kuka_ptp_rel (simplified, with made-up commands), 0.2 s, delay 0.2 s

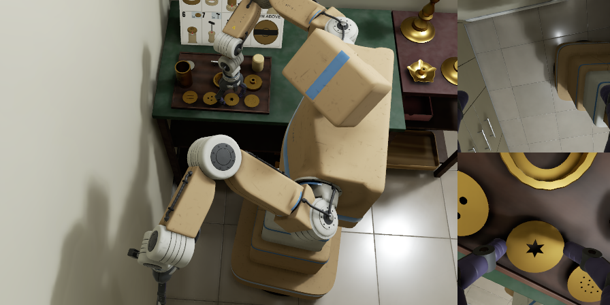R joints 91 36 -122 105 -59 -8 -62, 346 -282 26, 0 -1 -100, -78 -62 1, 55, tips 0 -35 146, 0 37 147. L joints 127 -12 104 105 75 33 -93, 344 443 294, 0 0 -100, 0 -100 0, 126, tips 0 75 146, 0 -74 147. Torso joints 587. Base. Camera 141 619 1432, 10 -43 -90, -98 -22 -1

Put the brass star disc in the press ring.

R: PTP_REL {A1 0.31, A2 0.11, A3 0.09, A4 0.27, A5 -0.24, A6 0.16, A7 0.14}
R: GRIP(39.8)
